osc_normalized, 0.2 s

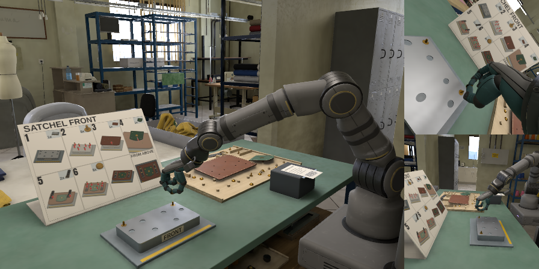R 484 347 76, 6 1 -100, 97 23 6, 0, tips 15 31 90, 16 45 92, 5 37 57. Base. Camera -163 855 450, 70 -68 -24, -70 -72 -1

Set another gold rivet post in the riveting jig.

[-0.008, 0.280, -0.008, 0.003, -0.006, -0.059, 1.00, 0.000, 0.000, 0.000, 0.000, 0.000, 0.000, 0.000, 0.000, 0.000, 0.000, 0.000, 0.000]
